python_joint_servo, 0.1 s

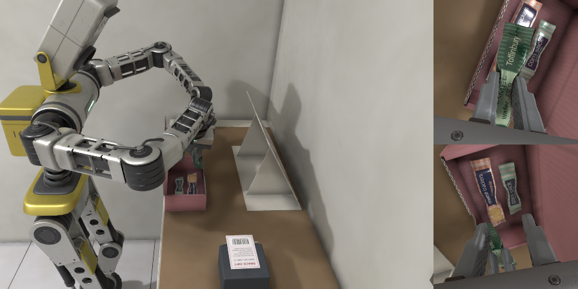R joints 96 33 -90 99 109 -82 -23, 417 -57 185, -13 26 -96, -99 0 13, 37. L joints 103 31 -110 96 -66 63 -20, 443 54 133, -8 -31 -95, -97 -19 14, 16. Torso joints 467. Base. Camera 391 -981 808, 10 85 -52, 99 -9 6
right.servo_j([1.678, 0.571, -1.566, 1.727, 1.895, -1.432, -0.405])
right.gripper.move(0.037)
left.servo_j([1.800, 0.535, -1.912, 1.673, -1.150, 1.100, -0.356])
left.gripper.move(0.016)
torso.move(0.467)
base.move(0.000, 0.000, 0.000)

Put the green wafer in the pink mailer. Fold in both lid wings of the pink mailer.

right.servo_j([1.765, 0.673, -1.539, 1.824, 1.910, -1.529, -0.396])
left.servo_j([1.745, 0.428, -1.882, 1.654, -1.152, 1.063, -0.434])
